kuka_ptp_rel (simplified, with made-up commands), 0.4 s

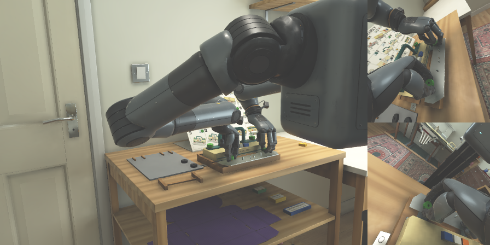R joints 76 24 -78 57 109 -106 -137, 556 -84 48, 0 -1 -100, -100 -10 0, 16, tips 16 29 123, 25 63 124, 6 62 123, -13 40 63. L joints 32 56 -54 122 43 -54 25, 513 81 49, 1 0 -100, -72 70 0, 17, tips 17 -30 123, 25 -63 124, 6 -63 124, -13 -40 62. Torso joints 676. Base. Camera -394 467 356, 96 -23 -18, -24 -97 -4

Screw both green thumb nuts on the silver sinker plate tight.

R: PTP_REL {A1 -4.90, A2 12.32, A3 4.25, A4 10.88, A5 8.76, A6 18.56, A7 33.12}
R: GRIP(1.6)
R: SET_thumb({thumb_x -1.0, thumb_y -4.2, thumb_z 3.8})
R: SET_index({index_x -0.1, index_y 1.9, index_z 1.5})
R: SET_middle({middle_x 0.0, middle_y 1.3, middle_z 1.8})
R: SET_ring({ring_x -0.1, ring_y 0.1, ring_z -2.8})
L: PTP_REL {A1 12.05, A2 0.27, A3 -1.39, A4 -11.96, A5 44.00, A6 -2.19, A7 -58.72}
L: GRIP(2.0)
L: SET_thumb({thumb_x -1.5, thumb_y 4.0, thumb_z 2.6})
L: SET_index({index_x 0.0, index_y -1.6, index_z 0.7})
L: SET_middle({middle_x 0.0, middle_y -1.1, middle_z 0.9})
L: SET_ring({ring_x -0.1, ring_y -1.0, ring_z -3.8})
SET_torso({t1 2.1})
